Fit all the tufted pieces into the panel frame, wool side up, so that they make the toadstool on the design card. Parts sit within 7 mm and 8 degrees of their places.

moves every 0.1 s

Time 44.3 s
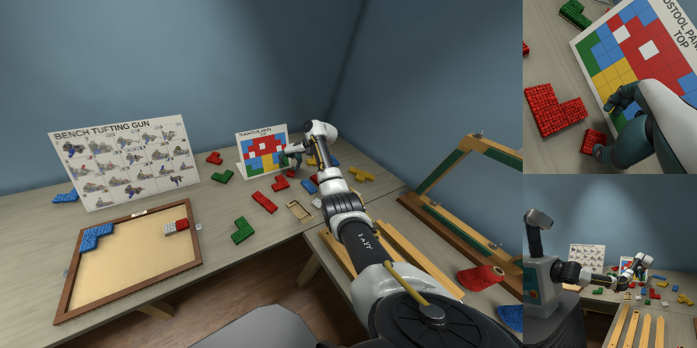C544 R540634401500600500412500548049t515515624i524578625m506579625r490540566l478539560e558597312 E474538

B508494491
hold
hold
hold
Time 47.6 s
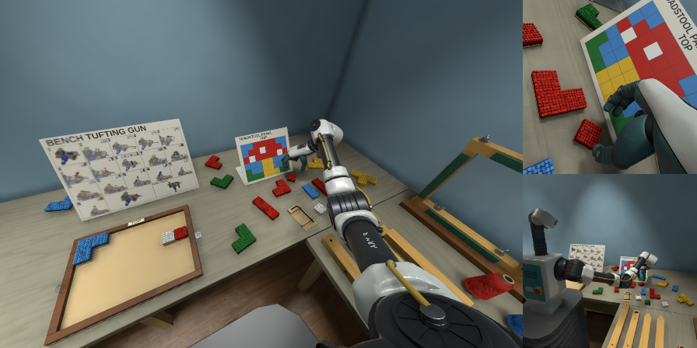C544 R545634397500600500405500531049t515515624i524578625m506579625r490540566l478539560e563596313 E474538

hold
hold
R499504498
R499510498
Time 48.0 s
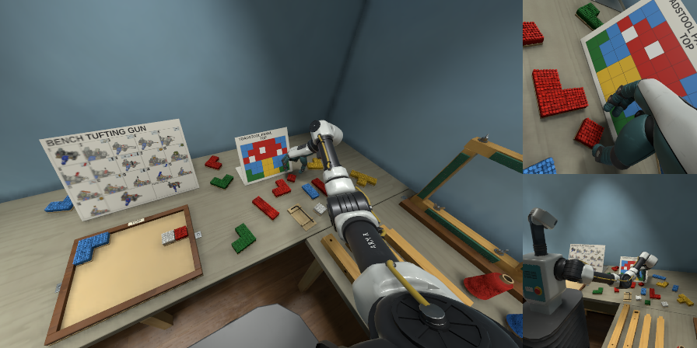C544 R544635397500600500405500531049t515515624i524578625m506579625r490540566l478539560e563596314 E474538

R500515498
R500516498
R500514497
R500510497
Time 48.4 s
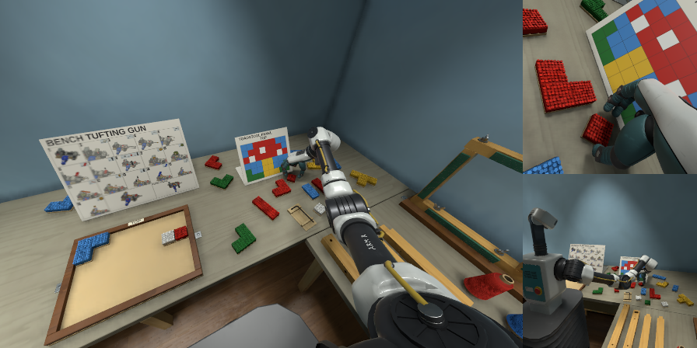C544 R545642396500600500405501531049t515515624i524578625m506579625r490540566l478539560e562597313 E474538

R500508498
R499507499t500505500i500495500m500496500
R499505499
Rt500505500i500495500m500496500
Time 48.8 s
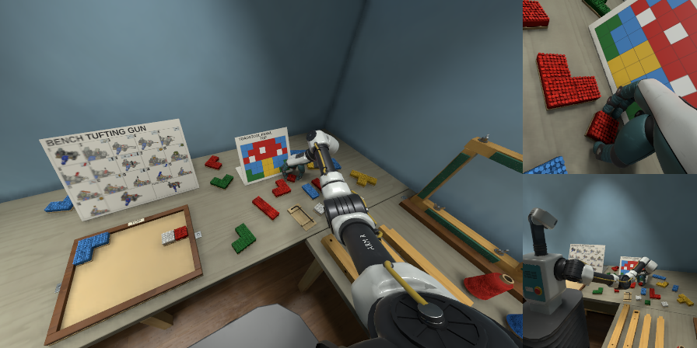C544 R545646397500600500405500531041t515519624i524574625m506575625r490540566l478539560e561598313 E474538

R500499498t500504500i500495500m500496500
Rt500504500i500495500m500496500
Rt500501500i500499500m500496500
Rt500499500i500501500m500496500
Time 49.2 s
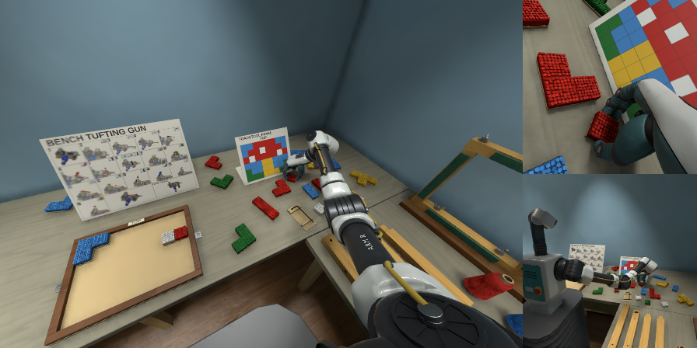C544 R545646397500600500405500531037t515520625i524572626m506572625r490540566l478539560e561598313 E474538

R499491498t500505499i500497499m500499499r500500499l501500499
R499482498t501512498i499494499m500497499r500500497l501500498
R500471498t501518496i499491498m500495498l501500497
R500463498m500494498r500500497
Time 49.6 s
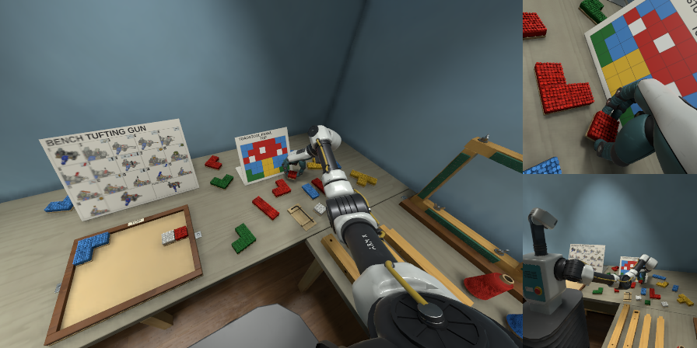C544 R545638396500600500405500531034t515522624i524571625m506572625r490540564l479539558e563597313 E474538

R499458498i499491498m500493498r500500497l501500497
R499459498r500500497
R500467499r500500497l500500498
R500475499r500500497l500500498
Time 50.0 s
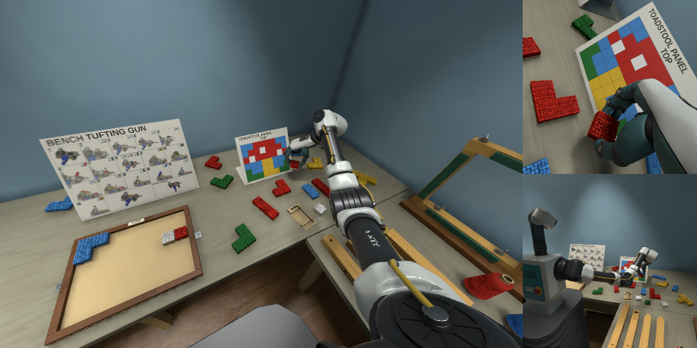C544 R545623397500600500405500531034t515522624i524571625m506571625r490540560l479539555e564593315 E474538

R499487498
R499494498t502515497r500501498l500501498
hold
hold
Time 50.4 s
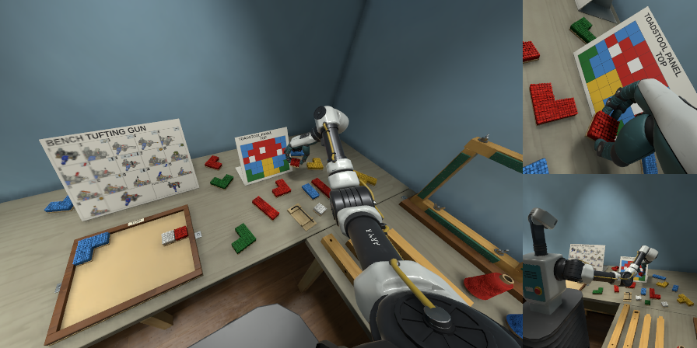C544 R545621396500600500405500531034t515522624i524571625m506571625r490540558l479540553e564592315 E474538

Rr500501498l500501499 B499501502
B497505510
B494510520
R498497497r499502499l500501499 B491515531
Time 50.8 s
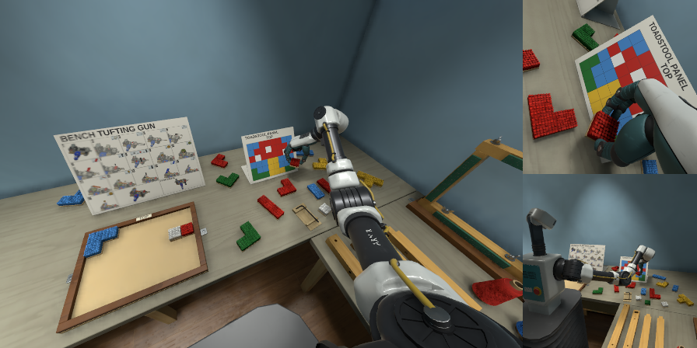C544 R544621396500600500405500531034t515522624i524571625m506571625r490541556l478541552e565592314 E474538

B488519541
B485524550
B482527557
B480530564
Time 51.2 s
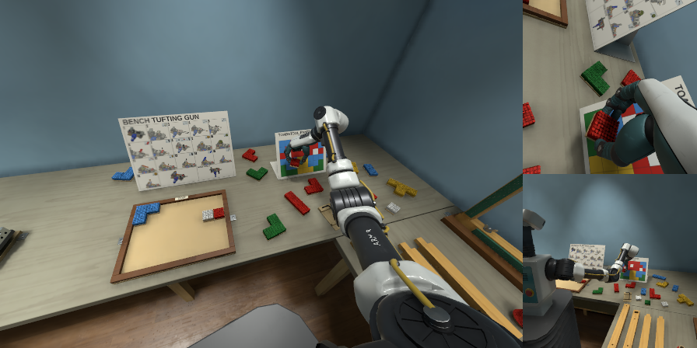C544 R544621396500600500405501531034t515522624i524571625m506571625r490543556l478542551e568592315 E474538

B478533570
B476535575
B475536577
B475536578
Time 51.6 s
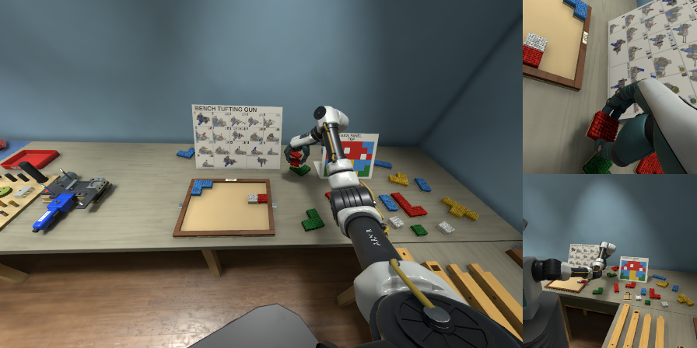C544 R545621396500600500405501531034t515522624i524571625m506571625r490543556l478542551e569592315 E474538

B476535577
B476535576
B477534573
B478531568
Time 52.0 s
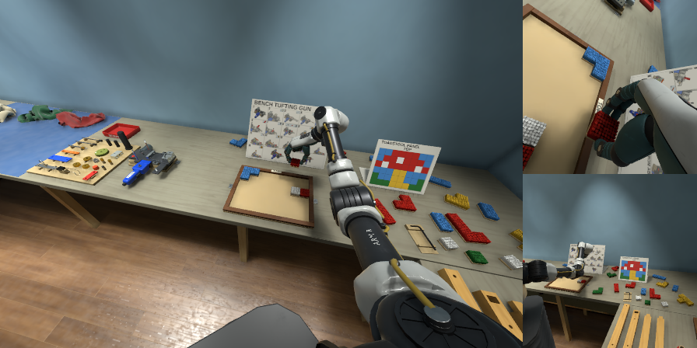C544 R545621396500600499405501531034t515522624i524571625m506571625r490543556l478542551e565592315 E474538

B480529562
B483526555
B486522547
B489518538
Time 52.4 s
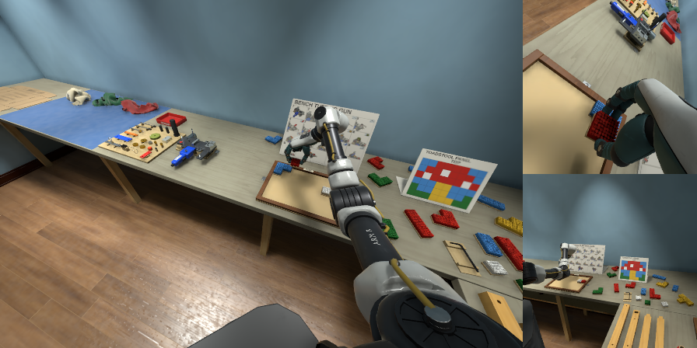C544 R545621397501600500405501531034t515522624i524571625m506571625r490543556l478542551e567592316 E474538

B492513527
B495508517
B498503507
hold
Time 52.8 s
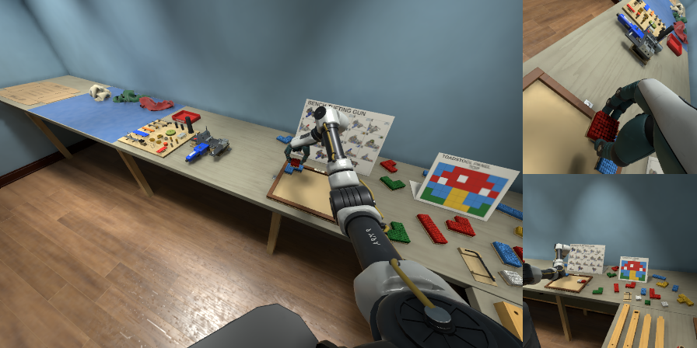C544 R545621397500600500405501531034t515522624i524571625m506571625r490543556l478542551e564592316 E474538

hold
hold
hold
R495503499500502500500
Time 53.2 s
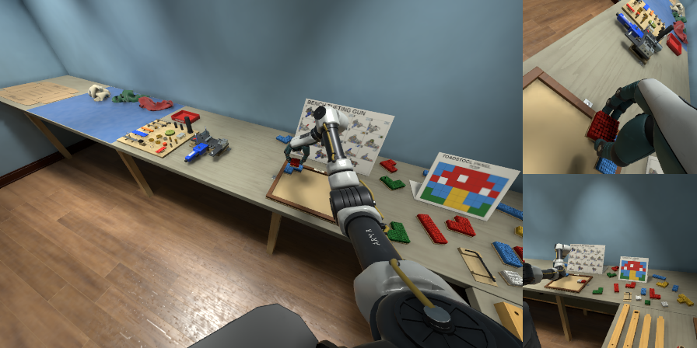C544 R544621397500600500405500532034t515522624i524571625m506571625r490543556l478542551e564592315 E474538

R491511501500503500500
R486520503500505500500
R484523504501506500500
R486522502500505500500
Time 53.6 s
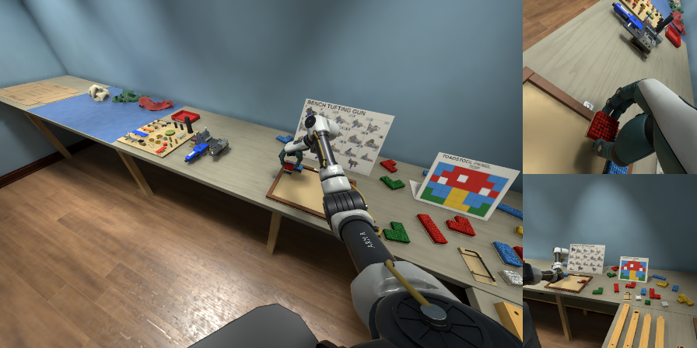C544 R540629398500600500407500538034t515522624i524571625m506571625r490543556l478542551e560596314 E474538

R491516500500503500500
R496507499
hold
R500498499
hold
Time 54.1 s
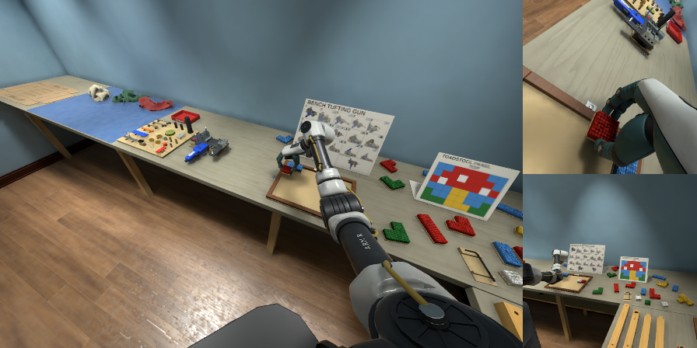C544 R537634399500600499408500540034t515522624i524571625m506571625r490543556l478542551e559598314 E474538

hold
R500501497500502500500
R501504496
R502507497
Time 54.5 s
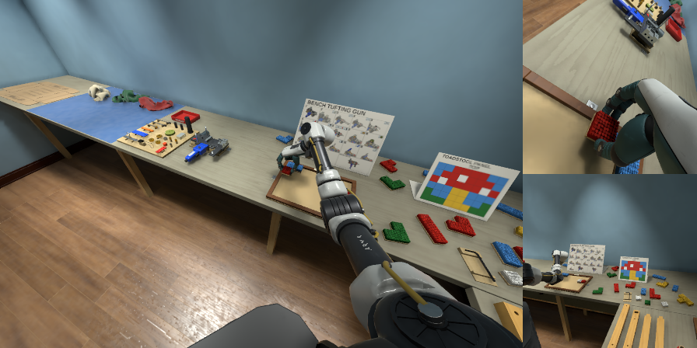C544 R538635398500600499409500542034t515522624i524571625m506571625r490543556l478542551e559599313 E474538

R501507498501501500500
R500507498
R499505498
R499506498
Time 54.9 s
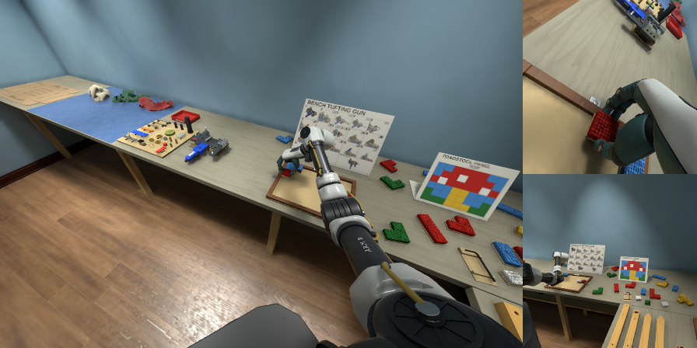C544 R538639398500600500410500543034t515522624i524571625m506571625r490543556l478542551e560600312 E474538

R500507499
R499506500
R498504502
R498502501
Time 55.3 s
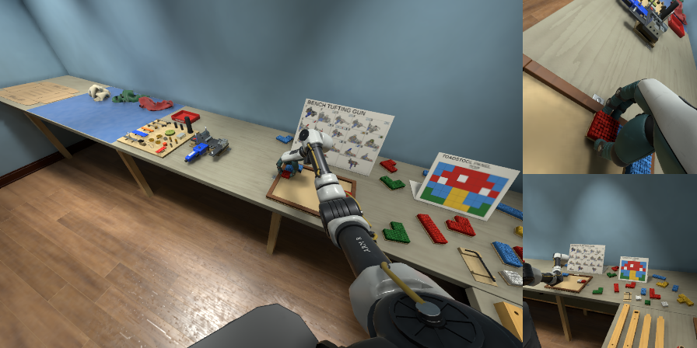C544 R538642399500600500409500542034t515522624i524571625m506571625r490543556l478542551e558600312 E474538

R499501499t500512498i500493499m500495499
Rt500504500i500498500m500498500
Rt500499500i500501500m500501500
Rt501497500i500504500m500503500
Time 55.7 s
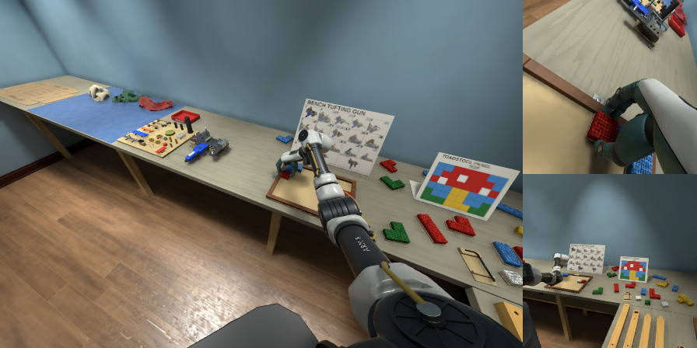C544 R538643399500600500410500543036t515521625i524571625m506572625r490543556l478542551e558600312 E474538

Rt501496500i500506500m500505500
Rt500495500i500506500m500505500r500498504l501498502
Rt500497500i499506500r500499504l500499503
Rr500498507l501498506
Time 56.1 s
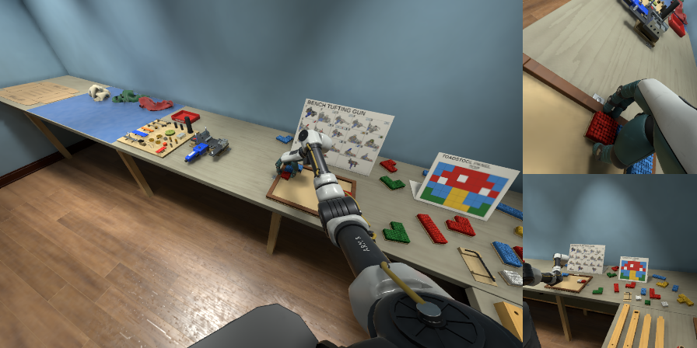C544 R538643399500600500409500543047t515516625i524578625m506577625r490541559l478540553e558600312 E474538

Ri500503500
Rr500500504l500500502
Rr500500502l500500502
Ri500499500r500500502
Ri500498500
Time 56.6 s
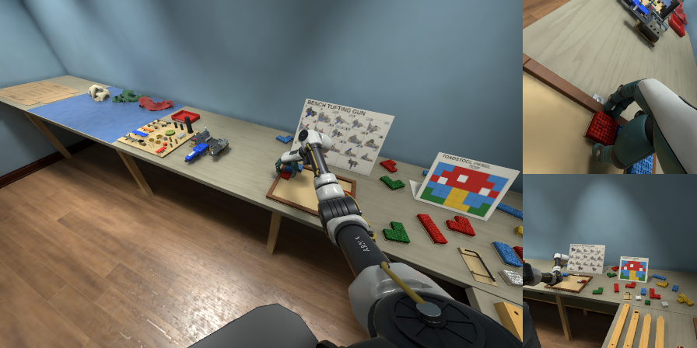C544 R538643399500600500410500543048t515515624i524580625m506578625r490540565l478539558e558600312 E474538

R500497499r500500501l501500501
R500491499i500498500
R500483498t500494500i500505500m500507500
R500473499500501500500t500482500i500518500m500518500l500500501
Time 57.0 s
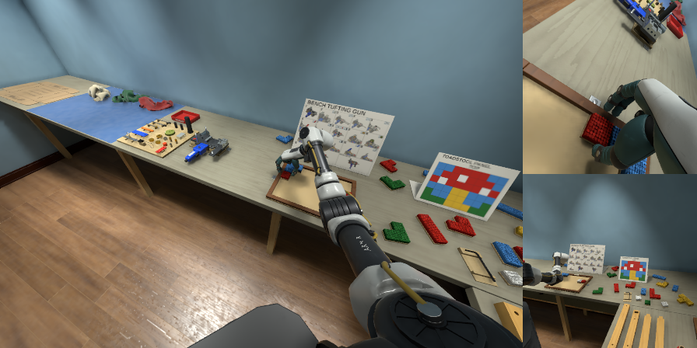C544 R538639399500600500410500543054t515512625i524581626m506582625r490540566l479539559e559600312 E474538

R500466501500503500500t500480500i500520500m500520500
R500461503500507500500
R501463504500509500500
R502471504500508500500
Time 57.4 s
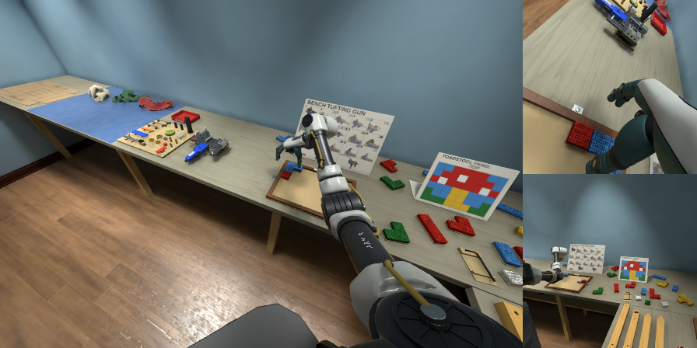C544 R538624401500600500414500551090t515494624i524599625m506599625r490540566l479539560e560597314 E474538

R502480503500506500500
R500490501500504500500
hold
hold
hold
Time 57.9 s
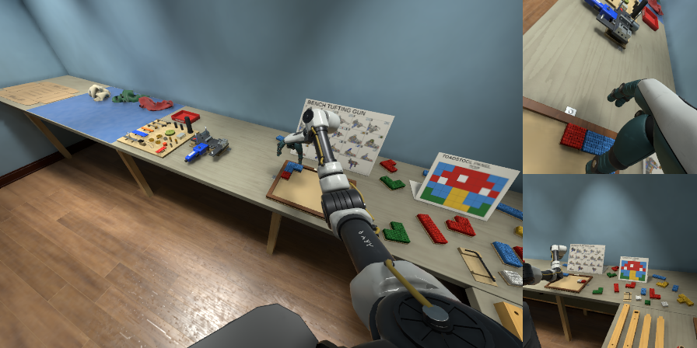C544 R539621402500600500417500556090t515494624i524599625m506599625r490540566l479539560e559595315 E474538

B500499499
B502496492
B507489480
B511481465
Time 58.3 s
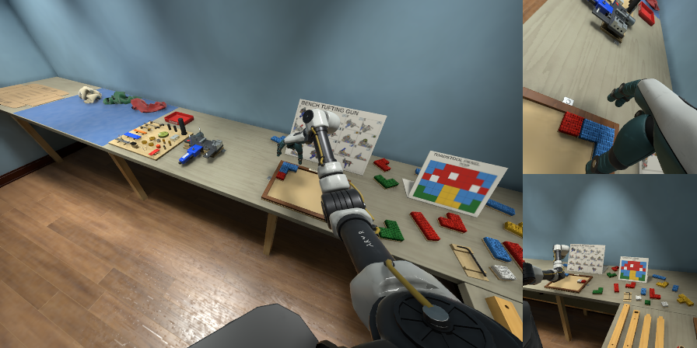C544 R539621403500600500417500555090t515494624i524599625m506599625r490540566l479539560e558595316 E474538

B515473452
B518467442
B520463434
B520461430
